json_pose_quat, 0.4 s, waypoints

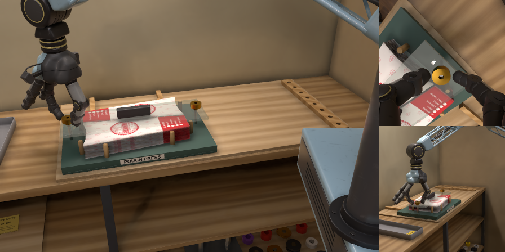R 471 758 104, 1 0 -100, 51 86 0, 36, tips 0 -31 176, 30 122 160, 0 28 178, -30 125 157. Camera -432 396 582, 87 4 -49, 4 -100 -1
{"arm": {"position": [0.471, 0.758, 0.104], "rotation": [0.003, 0.263, 0.965, 0.001], "gripper": 0.036, "thumb": [0.000, -0.031, 0.176], "index": [0.030, 0.122, 0.160], "middle": [0.000, 0.028, 0.178], "ring": [-0.030, 0.125, 0.157]}}

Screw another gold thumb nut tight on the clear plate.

{"arm": {"rotation": [0.001, -0.115, 0.993, 0.001], "thumb": [0.000, -0.032, 0.175], "index": [0.030, 0.125, 0.156], "middle": [0.000, 0.028, 0.177]}}
